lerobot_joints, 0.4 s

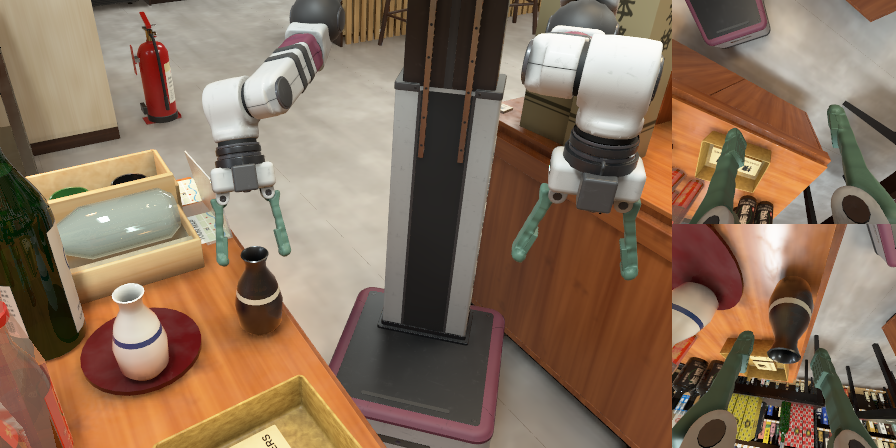R joints 1 -2 85 16 -61 -37, 423 -200 788, 42 27 -87, -53 85 0, 72. L joints 27 -2 79 0 -105 9, 467 212 896, 0 0 -100, 0 100 0, 100. Torso joints 879. Camera 1074 118 1307, -80 -24 -55, -29 96 0
{"right_j1.pos": 0.8, "right_j2.pos": -1.6, "right_j3.pos": 85.4, "right_j4.pos": 16.0, "right_j5.pos": -61.2, "right_j6.pos": -37.1, "right_grip.pos": 72, "left_j1.pos": 27.0, "left_j2.pos": -1.8, "left_j3.pos": 79.4, "left_j4.pos": 0.2, "left_j5.pos": -105.0, "left_j6.pos": 8.5, "left_grip.pos": 100, "t1.pos": 879.0}

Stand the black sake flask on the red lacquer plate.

{"right_j1.pos": 2.5, "right_j2.pos": -1.7, "right_j3.pos": 80.8, "right_j4.pos": 16.3, "right_j5.pos": -58.1, "right_j6.pos": -37.5, "right_grip.pos": 19, "left_j1.pos": 27.1, "left_j2.pos": -1.7, "left_j3.pos": 79.2, "left_j4.pos": 0.2, "left_j5.pos": -105.0, "left_j6.pos": 8.5, "left_grip.pos": 100, "t1.pos": 879.1}
